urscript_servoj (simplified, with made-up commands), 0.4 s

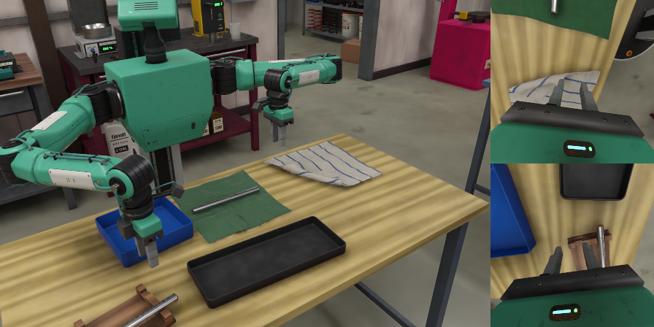R joints 91 40 -83 73 89 -97 -65, 713 -314 113, 0 1 -100, 99 13 0, 41. L joints 91 63 -79 133 98 -99 -21, 418 258 124, 2 0 -100, -100 3 -2, 32. Torso joints 505. Base. Camera 1462 -489 736, -76 44 -48, 53 85 -4
right: servoj([1.5915, 0.7057, -1.4460, 1.2655, 1.5523, -1.6983, -1.1402])
right: rq_move(161)
left: servoj([1.5942, 1.0921, -1.3723, 2.3134, 1.7094, -1.7194, -0.3661])
left: rq_move(181)
set_torso([0.505])
set_base([0.000, 0.000, 0.0000])

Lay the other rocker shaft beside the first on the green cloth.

right: servoj([1.6279, 0.6291, -1.4707, 0.8945, 1.5198, -1.6937, -1.4672])
right: rq_move(154)
left: servoj([1.5910, 1.0929, -1.3745, 2.3144, 1.7051, -1.7166, -0.3665])
set_torso([0.507])
set_base([0.000, 0.000, -0.0002])
